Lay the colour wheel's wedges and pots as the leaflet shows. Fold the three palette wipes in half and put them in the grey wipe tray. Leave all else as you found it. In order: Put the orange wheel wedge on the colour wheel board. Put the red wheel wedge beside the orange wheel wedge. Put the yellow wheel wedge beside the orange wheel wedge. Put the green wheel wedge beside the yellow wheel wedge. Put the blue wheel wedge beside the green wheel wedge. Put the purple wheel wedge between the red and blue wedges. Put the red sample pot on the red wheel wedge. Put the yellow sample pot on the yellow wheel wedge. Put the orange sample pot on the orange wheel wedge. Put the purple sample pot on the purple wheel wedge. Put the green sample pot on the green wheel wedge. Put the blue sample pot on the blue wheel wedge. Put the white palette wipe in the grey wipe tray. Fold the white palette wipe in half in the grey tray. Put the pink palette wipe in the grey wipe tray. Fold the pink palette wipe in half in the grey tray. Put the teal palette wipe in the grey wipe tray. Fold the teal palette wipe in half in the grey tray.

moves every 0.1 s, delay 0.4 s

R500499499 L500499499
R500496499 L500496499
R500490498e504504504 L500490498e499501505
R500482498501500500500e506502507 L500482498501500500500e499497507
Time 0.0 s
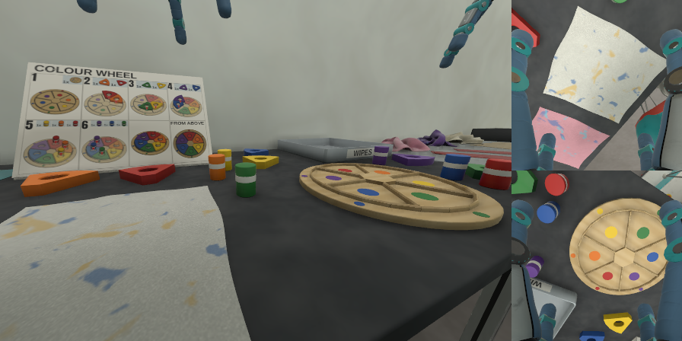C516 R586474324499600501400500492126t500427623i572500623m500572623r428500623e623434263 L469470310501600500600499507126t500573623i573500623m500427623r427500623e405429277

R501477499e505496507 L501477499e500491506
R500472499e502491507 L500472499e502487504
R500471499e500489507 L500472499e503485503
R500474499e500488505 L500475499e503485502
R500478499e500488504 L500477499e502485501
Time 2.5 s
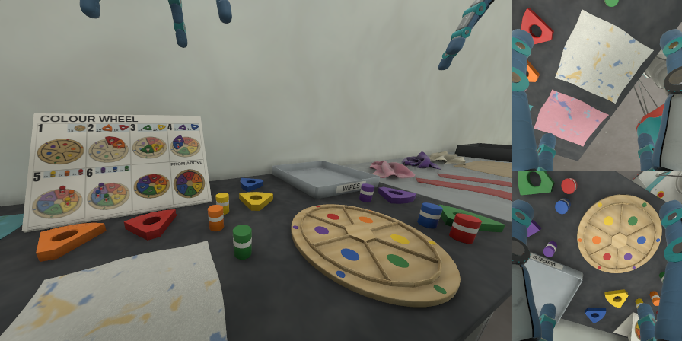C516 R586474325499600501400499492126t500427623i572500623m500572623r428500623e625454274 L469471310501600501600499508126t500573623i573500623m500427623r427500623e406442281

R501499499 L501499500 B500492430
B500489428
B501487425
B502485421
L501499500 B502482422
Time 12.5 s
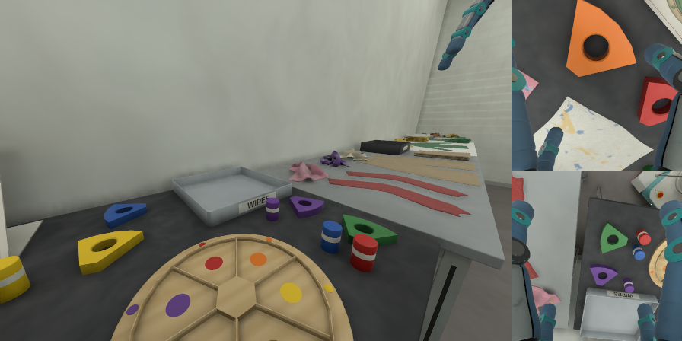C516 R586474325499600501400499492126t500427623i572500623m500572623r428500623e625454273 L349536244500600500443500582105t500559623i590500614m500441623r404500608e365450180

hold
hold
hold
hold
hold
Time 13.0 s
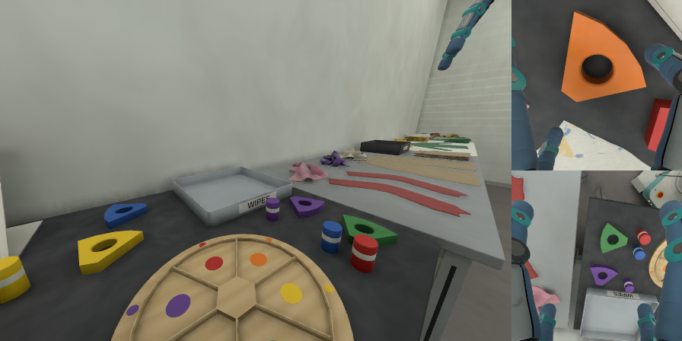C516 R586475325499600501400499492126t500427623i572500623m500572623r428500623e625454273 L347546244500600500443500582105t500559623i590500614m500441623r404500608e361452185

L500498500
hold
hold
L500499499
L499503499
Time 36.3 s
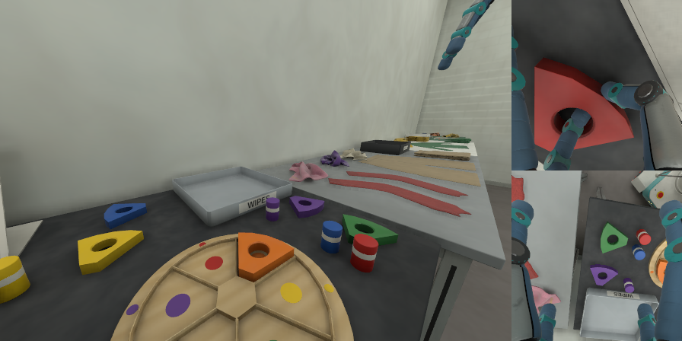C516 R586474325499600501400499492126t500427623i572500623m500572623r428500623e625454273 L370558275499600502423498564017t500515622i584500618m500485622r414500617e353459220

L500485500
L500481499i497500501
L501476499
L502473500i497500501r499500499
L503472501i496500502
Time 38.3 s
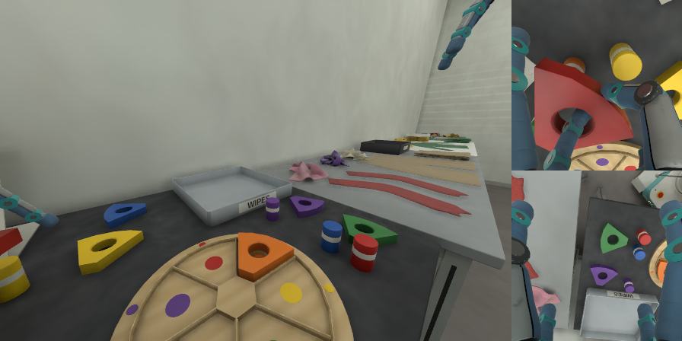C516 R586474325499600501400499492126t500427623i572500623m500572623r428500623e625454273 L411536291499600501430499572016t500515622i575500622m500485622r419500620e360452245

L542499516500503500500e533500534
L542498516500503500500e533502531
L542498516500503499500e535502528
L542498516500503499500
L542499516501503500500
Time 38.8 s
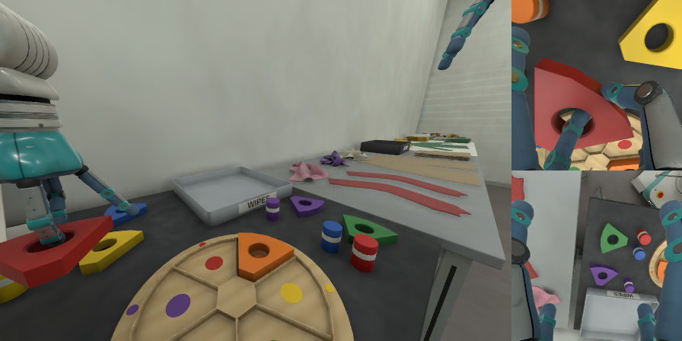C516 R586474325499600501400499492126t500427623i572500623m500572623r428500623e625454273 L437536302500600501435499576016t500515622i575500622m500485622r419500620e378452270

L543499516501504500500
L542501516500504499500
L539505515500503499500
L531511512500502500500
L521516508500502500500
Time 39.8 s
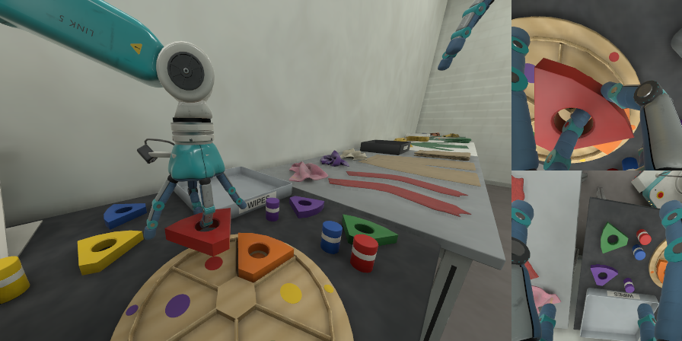C516 R586475325499600501400499492126t500427623i572500623m500572623r428500623e625454273 L475543317501600500443501582016t500515622i575500622m500485622r419500620e412461291

L500504499
L500501499
hold
hold
hold
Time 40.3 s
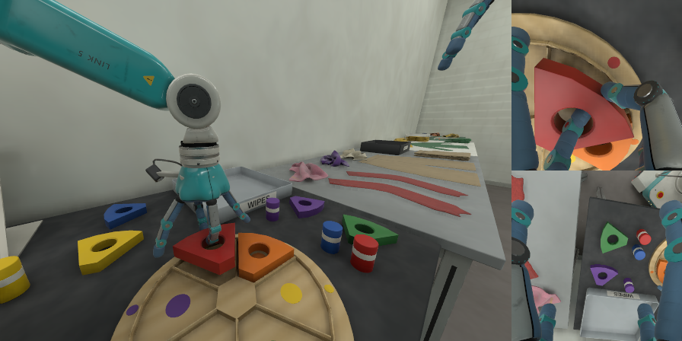C516 R586475325499600501400499492126t500427623i572500623m500572623r428500623e625454273 L475550317501600500443501582016t500515622i575500622m500485622r419500620e414465291

L500500500
L500501500t500484491m500521488
L499503500501500500500
L499503500
L499503499
L500503499
L500503499
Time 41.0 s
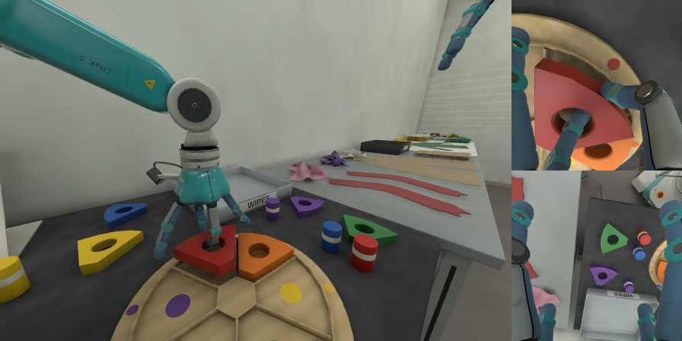C516 R586475325499600501400499492126t500427623i572500623m500572623r428500623e625454273 L475551317501600500443501582016t500514622i575500622m500485622r419500620e414466292

L500502500
L500502500
L500502499
L500502499
L500502499
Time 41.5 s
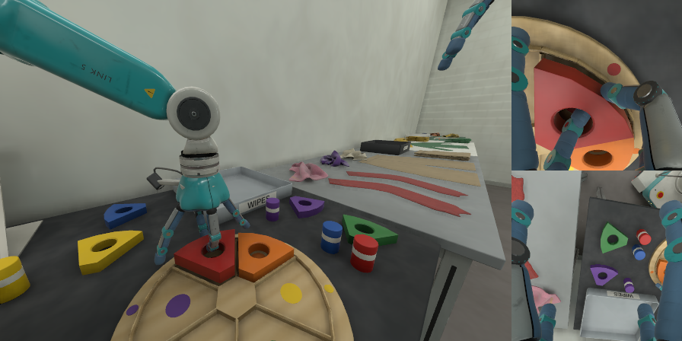C516 R586475325499600501400499492126t500427623i572500623m500572623r428500623e625454273 L475553317501600501443500582016t500514622i575500622m500484623r419500620e414467292

L500502499
L500502499
hold
L500498499
hold
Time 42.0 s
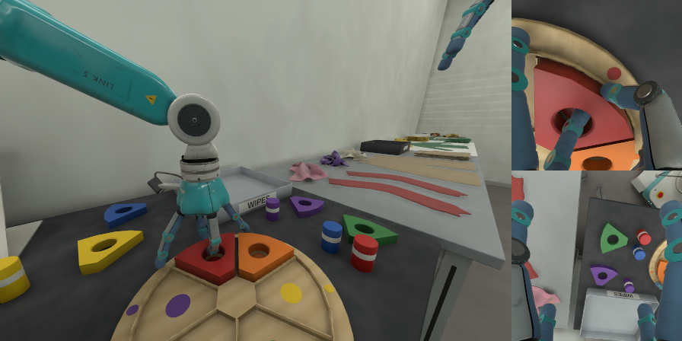C516 R586475325499600501400499492126t500427623i572500623m500572623r428500623e625454273 L475555317501600501443500582016t500514622i575500622m500484623r419500620e414468292

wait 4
Lt500486492m500520488
L500499499t500494497m500509496r498500499
Lt500501500m500499500r499500500
Lt500502500m500498500
Lt500503500m500497500
Lt500503500m500497500
Lt500507500i508500496m500493500r495500497
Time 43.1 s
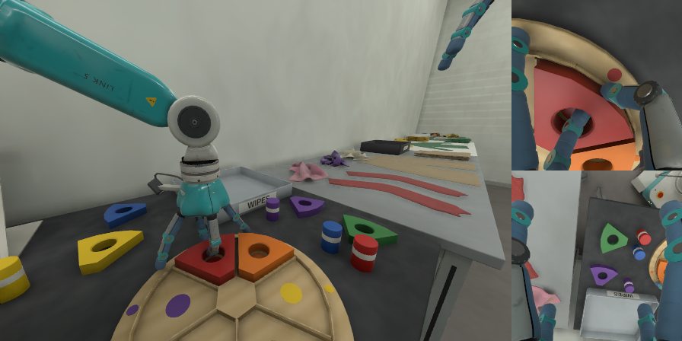C516 R586475325499600501400499492126t500427623i572500623m500572623r428500623e625454273 L475556317501600501443500582017t500515622i575500622m500484623r419500620e414469292

Lt500507500i512500494r491500494
Li512500493r490500492
Li510500493r492500494
Li506500495r494500495
Lr494500495
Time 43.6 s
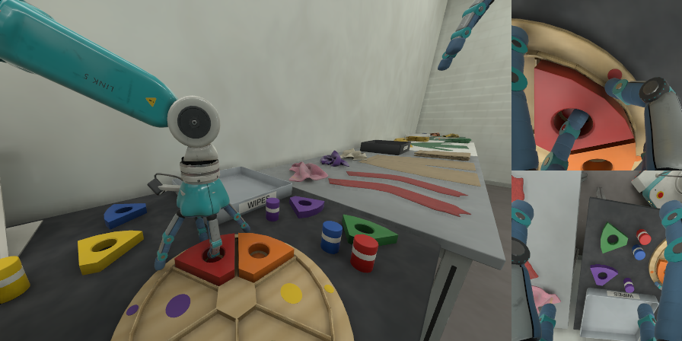C516 R586475325499600501400499492126t500427623i572500623m500572623r428500623e625454273 L475556317501600501443500582029t500521623i578500621m500478623r416500618e414469292

Li506500495r495500495
Lr497500497
Li505500496r497500497
hold
L500496500r497500497
L500493500i504500497
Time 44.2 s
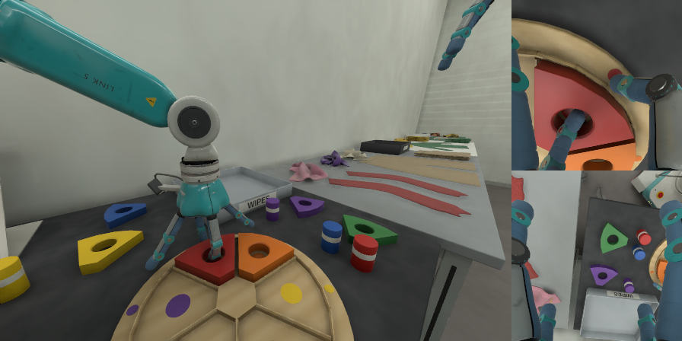C516 R586475325499600501400499492126t500427623i572500623m500572623r428500623e625454273 L475556317501600501443500582036t500525622i588500615m500475623r407500611e414469292

L500489499
L500485499
L499479499i503500497
L499475499i503500497
L496473500i503500497
L491473501i502500498
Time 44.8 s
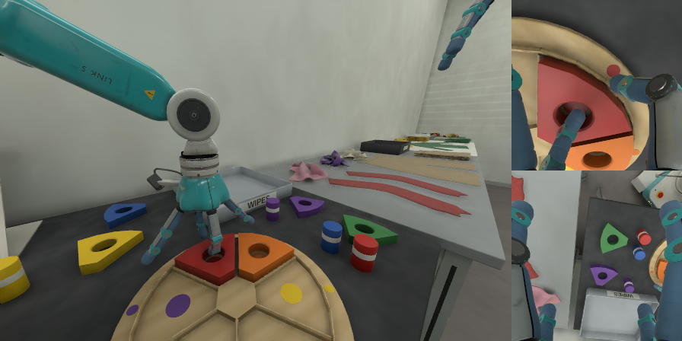C516 R586475325499600501400499492126t500427623i572500623m500572623r428500623e625454273 L475553317501600501443500582036t500525622i592500612m500475623r408500612e414467292

L479477503500503500500i504500496
L467482506500507500500
L460489507500508500500
L457495507499508500500
L456497507499508500500
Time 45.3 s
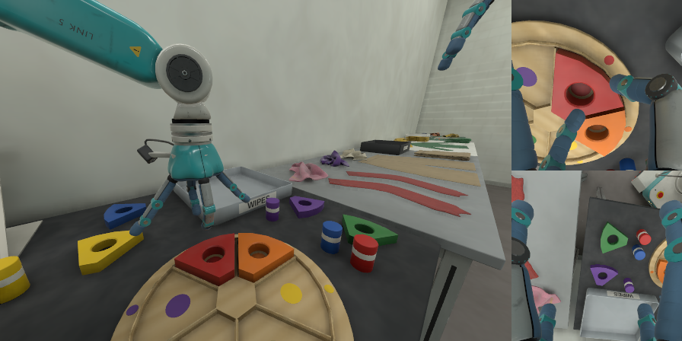C516 R586475325499600501400499492126t500427623i572500623m500572623r428500623e625454273 L472540318501600501444500583036t500525622i592500612m500475623r408500612e411460290

L457498507500507500500
L457498508500507500500
L457498508500507501500
L458501508500508501500e479501486
L458505508500509500500e481503487
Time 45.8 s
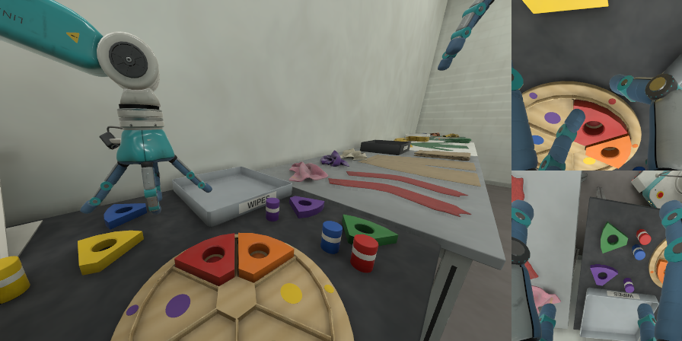C516 R586475325499600501400499492126t500427623i572500623m500572623r428500623e625454273 L447536322501600500457500591036t500525622i592500612m500475623r408500612e391459282

L466512506500506500500
L478518503
L490518501
L497517500
L500513500
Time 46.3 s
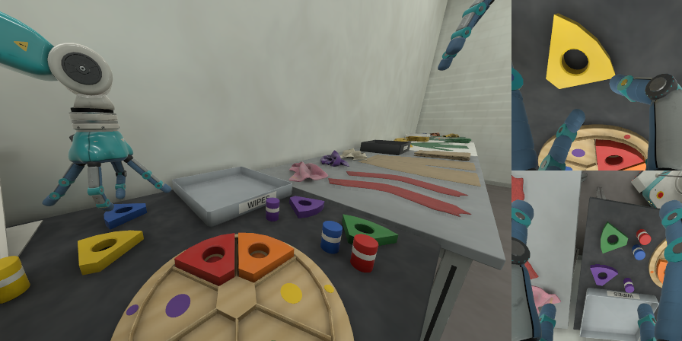C516 R586474325499600501400499492126t500427623i572500623m500572623r428500623e625454273 L425539327500600500470500595036t500525622i592500612m500475623r408500612e380461275

L500508499
L500504499
hold
hold
hold
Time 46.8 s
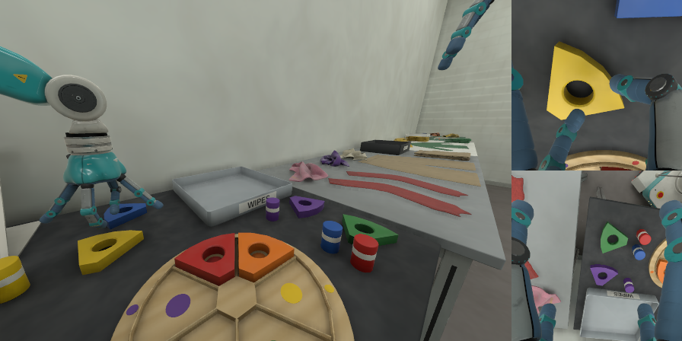C516 R586474325499600501400499492126t500427623i572500623m500572623r428500623e625454273 L422547327500600500470500596036t500525622i592500612m500475623r408500612e380465275

L500503499501501500500
L500508499
L500512500501501500500
L500513500
L500514499
L500512499
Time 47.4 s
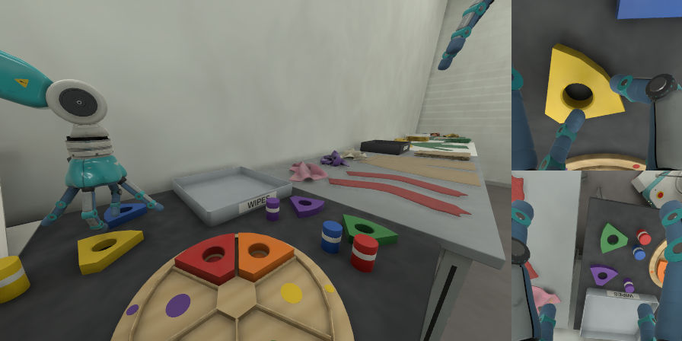C516 R586474325499600501400499492126t500427623i572500623m500572623r428500623e625454273 L422549327500600500471500596036t500525622i592500612m500475623r408500612e380466276

L500509499
L500506500501500499500
hold
L500499499
hold
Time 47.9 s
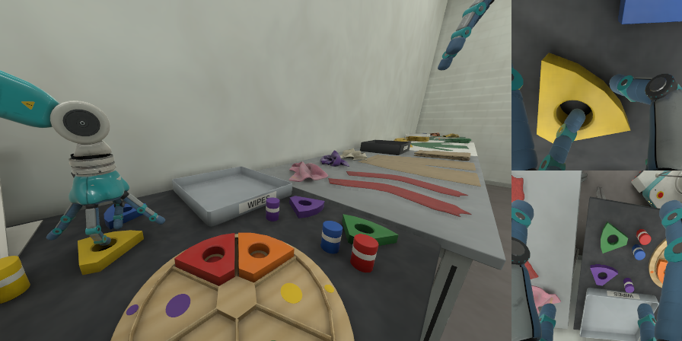C516 R586474325499600501400499492126t500427623i572500623m500572623r428500623e625454273 L422557327500600501472499596036t500525622i592500612m500475623r408500612e380470277

hold
Lt500497500m500504500r495500496
Lt500490500m500511500
Lt500497499i504500497m500505498r496500497
Lt500499501m500502500
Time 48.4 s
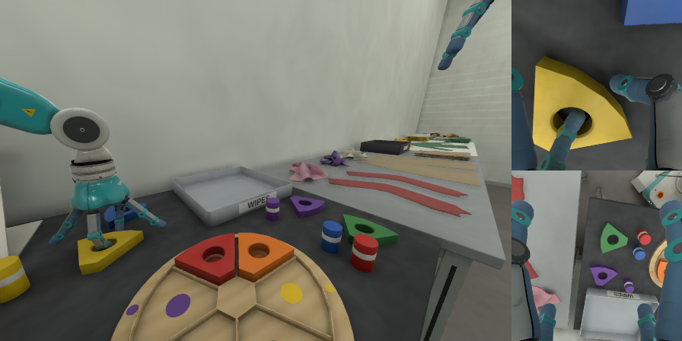C516 R586474325499600501400499492126t500427623i572500623m500572623r428500623e625454273 L422558327501600502472498596036t500525622i592500612m500475623r408500612e380471277

Lt500497500m500504500r499500499
Lt500497501i502500498m500503501
Lt500496500
Lt500498499m500504498
Lt500492496i497500503m500512494r503500502
Lt500487493i495500504m500519489r505500504
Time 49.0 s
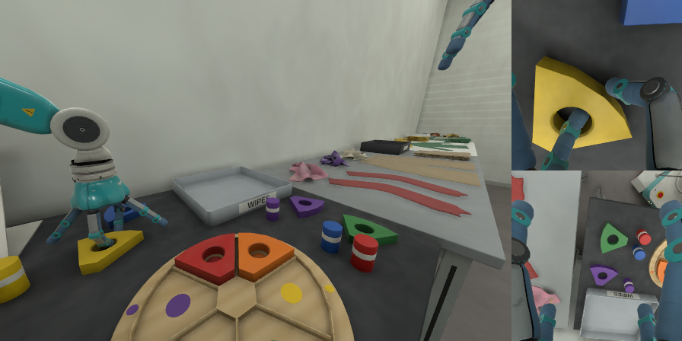C516 R586474325499600501400499492126t500427623i572500623m500572623r428500623e625454273 L422558327501600502472498596025t500519623i595500610m500481623r404500609e380471277

Lt500487493m500519489r505500504
Lt500487493i495500504m500520489r505500504
Lt500487493i495500504r505500504
Li495500504m500520489r506500504
Lt500486492i494500504m500520488r506500504
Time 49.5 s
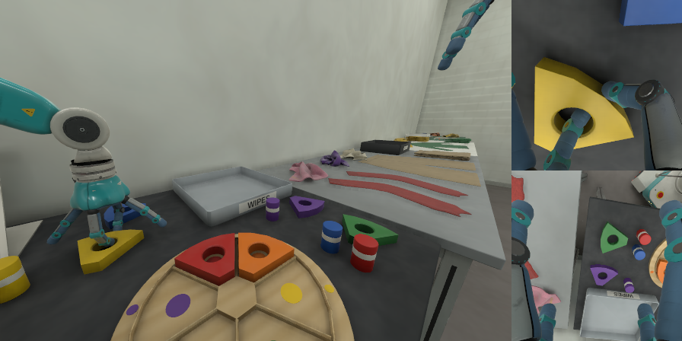C516 R586474325499600501400499492126t500427623i572500623m500572623r428500623e625454273 L422558327501600502472498596017t500515622i593500611m500485622r407500611e380471277

Li494500504m500521488r506500504
Lr506500503
Li496500502m500521487r506500503
L500495500
L500491500t500485492i498500501r505500503
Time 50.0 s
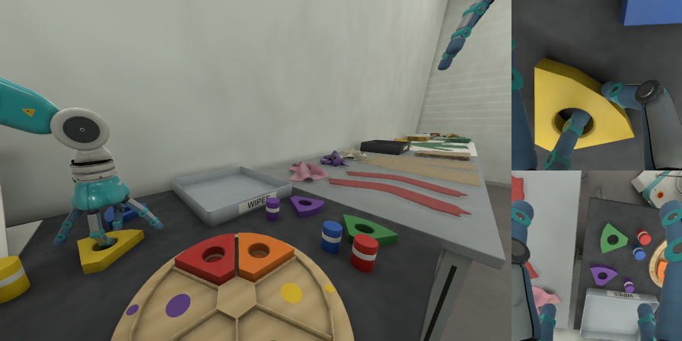C516 R586474325499600501400499492126t500427623i572500623m500572623r428500623e625454273 L422558327501600502472498596017t500515622i585500617m500485622r416500617e380471277

L500487499i497500502r504500502
L500483498
L501478499
L501473499i499500500
L503472498
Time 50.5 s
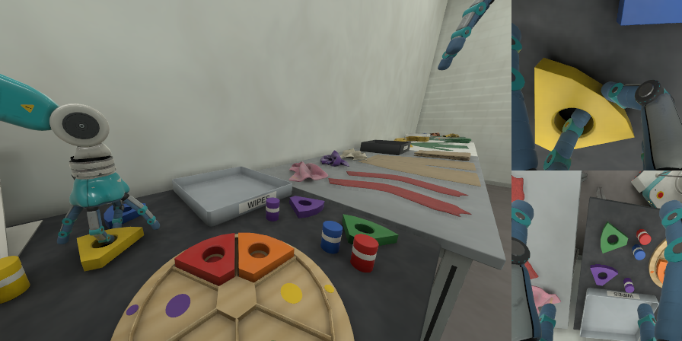C516 R586474325499600501400499492126t500427623i572500623m500572623r428500623e625454273 L422556327501600502472498596017t500515622i581500620m500485622r422500621e380470277

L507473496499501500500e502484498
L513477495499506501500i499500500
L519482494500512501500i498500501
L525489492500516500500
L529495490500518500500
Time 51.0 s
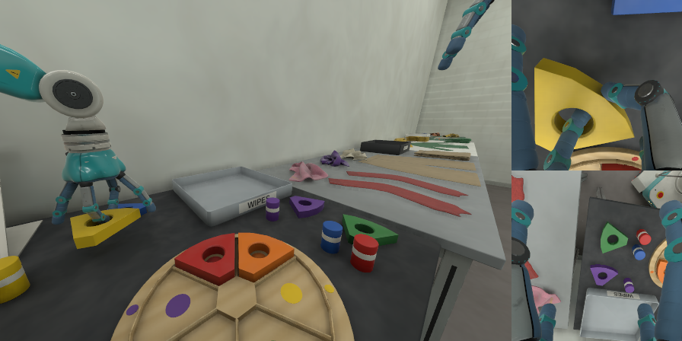C516 R586474325499600501400499492126t500427623i572500623m500572623r428500623e625454273 L423544327501600502472498596016t500515622i578500621m500485622r425500622e379464274

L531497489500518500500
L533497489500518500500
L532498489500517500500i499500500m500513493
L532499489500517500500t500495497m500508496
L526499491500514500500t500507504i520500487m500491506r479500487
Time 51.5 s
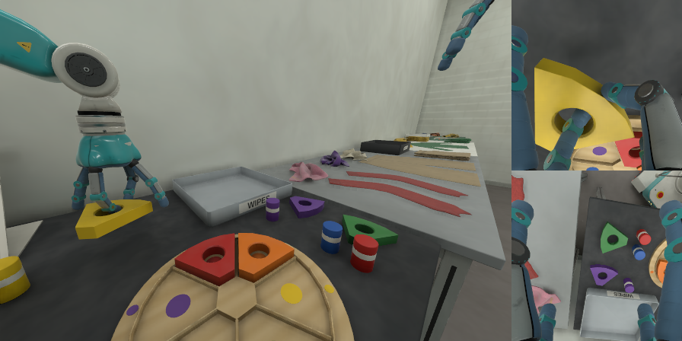C516 R586475325499600501400499492126t500427623i572500623m500572623r428500623e625454273 L437538323500600501500499600001t500508619i576500622m500494618r425500622e385460278

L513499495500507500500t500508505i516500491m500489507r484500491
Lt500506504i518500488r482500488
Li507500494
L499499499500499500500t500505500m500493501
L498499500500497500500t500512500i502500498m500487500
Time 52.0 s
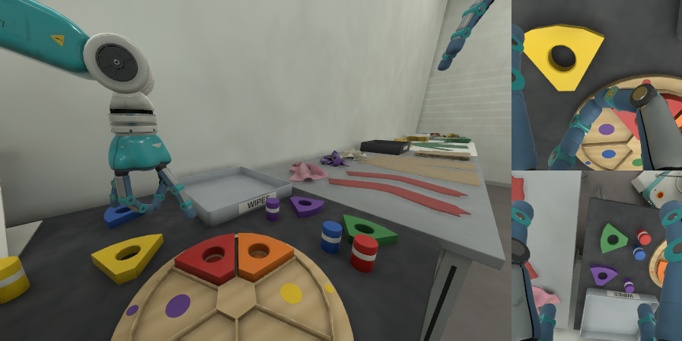C516 R586475325499600501400499492126t500427623i572500623m500572623r428500623e625454273 L451538319500600501525499597000t500509620i584500618m500495618r416500618e391460282

L495500500500493500500
L492500501500488500500
L490501501500485500500
L489501501500483500500
L488502502500483500500
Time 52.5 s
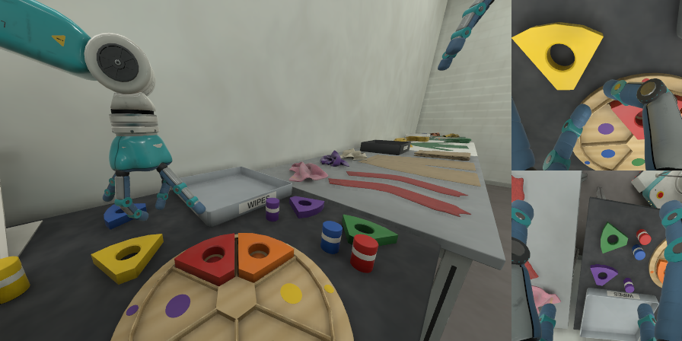C516 R586475325499600501400499492126t500427623i572500623m500572623r428500623e625454273 L451538319501600501523499597026t500520623i595500609m500481623r404500609e392461283

L488502502500483500500
L488501502500482500500
L488501501500482500500
L489502501500483500500
L490502501499483501500
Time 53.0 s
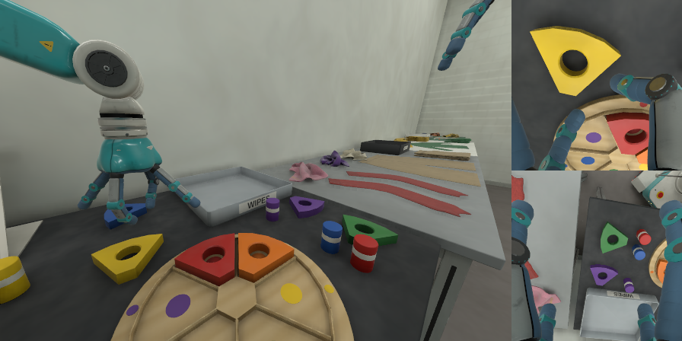C516 R586475325499600501400499492126t500427623i572500623m500572623r428500623e625454273 L445540320500600501494499600037t500525623i596500609m500475623r404500609e389461281

L491503502499483501500
L491504501500483500500
L492507501500485500500
L493512500500492500500
L495515500
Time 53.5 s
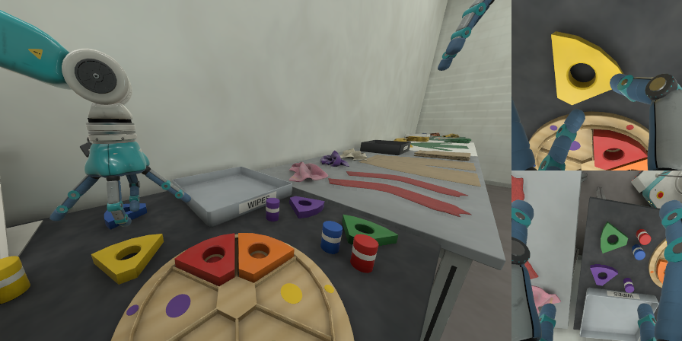C516 R586475325499600501400499492126t500427623i572500623m500572623r428500623e625454273 L439541321500600500462500592037t500525623i596500609m500475623r404500609e386461279

L497512500
L499508499
L500503499
hold
hold
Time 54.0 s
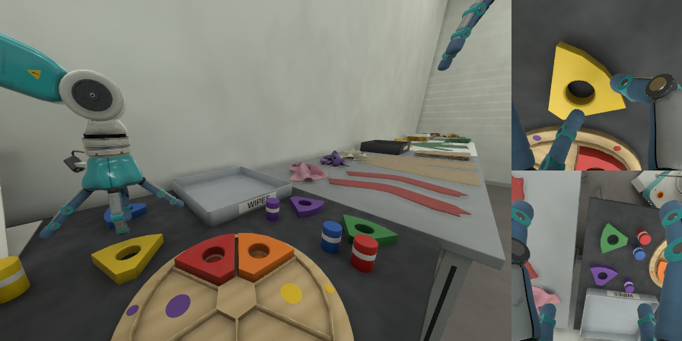C516 R586475325499600501400499492126t500427623i572500623m500572623r428500623e625454273 L435548321500600500447500585037t500525623i596500609m500475623r404500609e384464279

L501503500501500500500
L501508501
L501512500501500500500
L501513500502500500500e503506503
L501513500e502505502
L500511500e502505502
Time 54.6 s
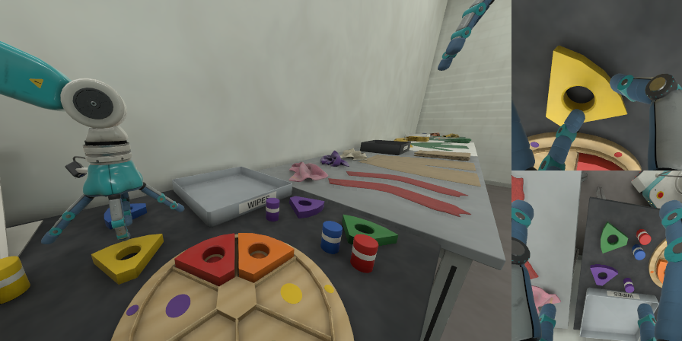C516 R586475325499600501400499492126t500427623i572500623m500572623r428500623e625454273 L435550322500600500447500585037t500525623i596500609m500475623r404500609e384466279

L500509499
L500506499
hold
hold
hold
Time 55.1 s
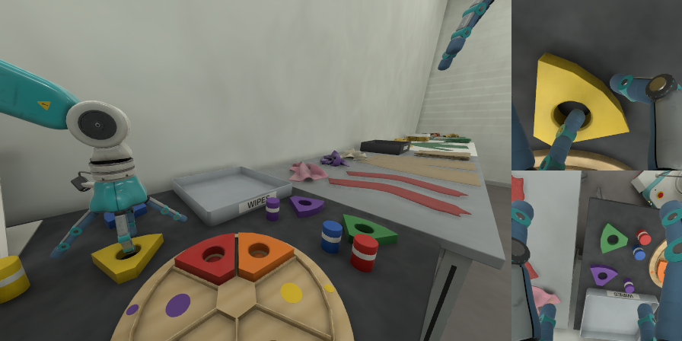C516 R586475325499600501400499492126t500427623i572500623m500572623r428500623e625454273 L436557322500600502447498585037t500525623i596500609m500475623r404500609e386469281

Lt500492500m500507500
Lt500489500m500511500
Lt500492500m500509500
Lt500497499i499500501m500506498r501500500
Lt500494497i495500504m500510495r503500503
Lt500492496m500512494r506500505
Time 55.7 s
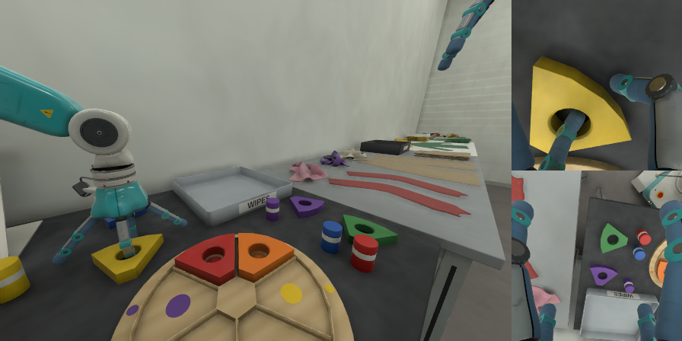C516 R586475325499600501400499492126t500427623i572500623m500572623r428500623e625454273 L436559322500600502447498585035t500524623i596500609m500475623r404500609e386470281

Li495500504r506500505
Lt500492496i495500504r506500505
Li495500504r505500504
Li494500504r504500503
Li494500504
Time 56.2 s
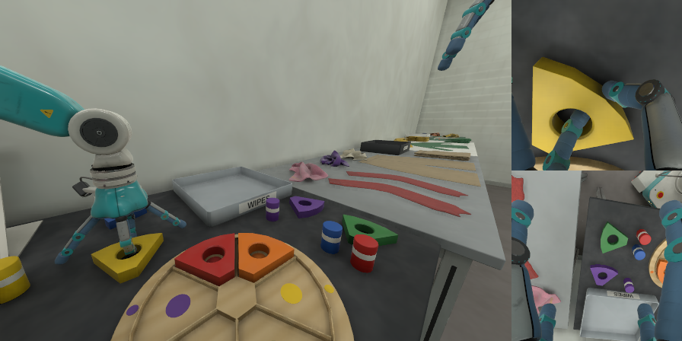C516 R586475325499600501400499492126t500427623i572500623m500572623r428500623e625454273 L436559322500600502447498585018t500516622i593500612m500484622r407500612e386470281

Li494500504r502500501
Li494500503
hold
Li497500502r503500502
Li496500502r504500502
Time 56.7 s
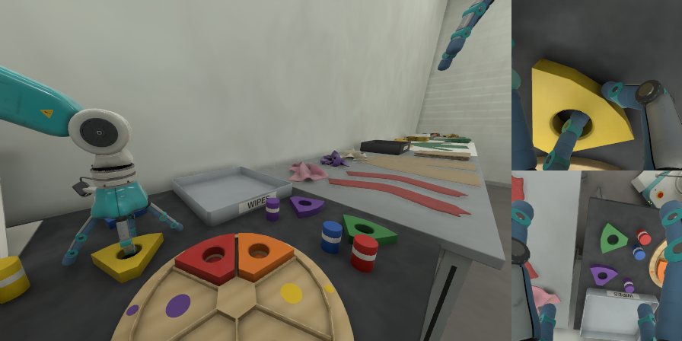C516 R586475325499600501400499492126t500427623i572500623m500572623r428500623e625454273 L436559322500600502447498585018t500515622i585500617m500484622r414500617e386470281

hold
Li498500501r502500501
L500497499i499500500r503500501
L500495499
L500492499
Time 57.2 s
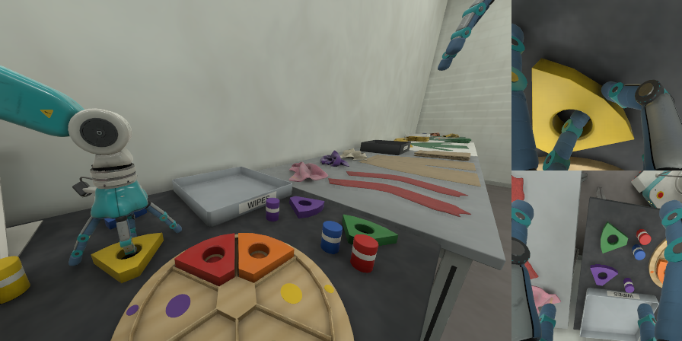C516 R586475325499600501400499492126t500427623i572500623m500572623r428500623e625454273 L436559322500600502447498585018t500515622i578500621m500484622r418500619e386470281

L500491499i499500500r503500501
L500491499
L500491499
L500492500
L500493500
hold
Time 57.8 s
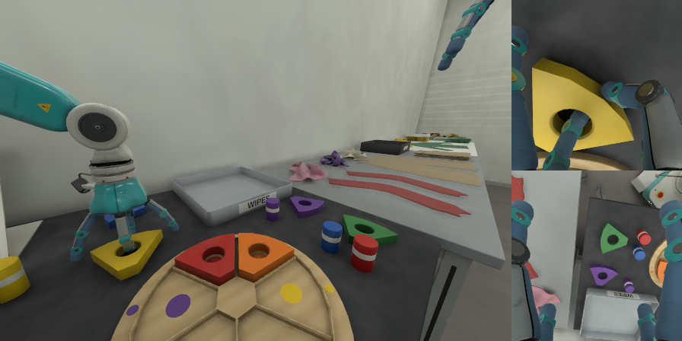C516 R586475325499600501400499492126t500427623i572500623m500572623r428500623e625454273 L436557322500600502447498585018t500515622i576500621m500484622r423500621e386469280

hold
hold
L500497499
L500495499
L500491499
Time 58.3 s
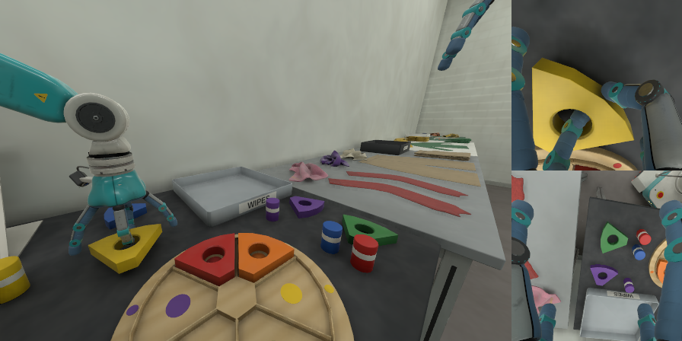C516 R586475325499600501400499492126t500427623i572500623m500572623r428500623e625454273 L436554322500600502447498585018t500515622i575500622m500484622r424500621e385467280

L500489499
L501486499
L503484498500501499500
L507485497500504500500
L510488496499507500500
L514491495499510500500
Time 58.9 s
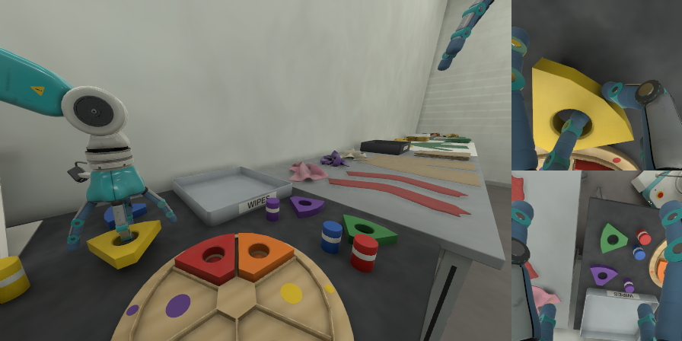C516 R586475325499600501400499492126t500427623i572500623m500572623r428500623e625454273 L436551322500600502447498585018t500515622i575500622m500484622r424500621e385466279

L516494495500513500500
L518497494500515501500
L519498493500514501500
L520499493500514500500
L520499493500515500500
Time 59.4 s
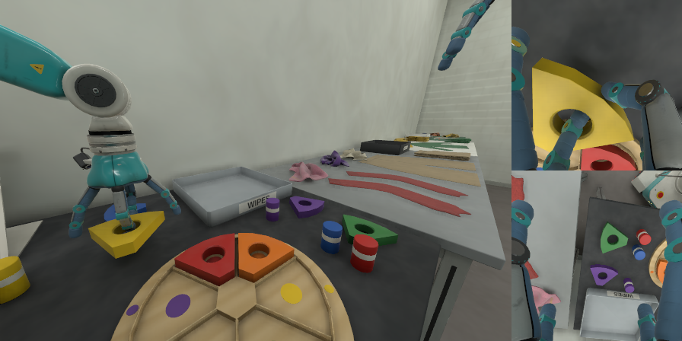C516 R586475325499600501400499492126t500427623i572500623m500572623r428500623e625454273 L440545321501600501455499589018t500515622i575500622m500484622r424500621e386463280

L519498493500514500500
L519498494500514500500e515498507
L520498494500514501500
L520498494500515501500
L519499493500514500500
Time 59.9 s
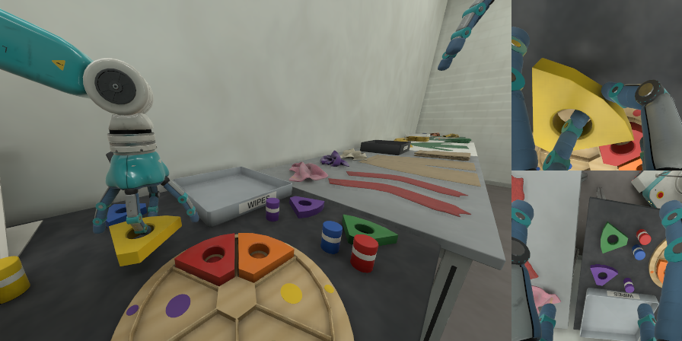C516 R586475325499600501400499492126t500427623i572500623m500572623r428500623e625454273 L450545318500600501481499598018t500515622i575500622m500484622r424500621e392464283

L519499493500514500500
L520498493500514500500
L520498494500514500500
L519499494500514501500
L519499494500515501500
